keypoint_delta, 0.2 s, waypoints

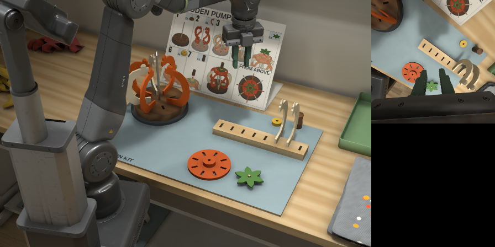R 148 863 1410, -2 100 -3, 97 3 23, 24. Camera 1137, -1 61 79, 100 2 0

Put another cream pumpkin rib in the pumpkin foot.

R553512483501501510503499488
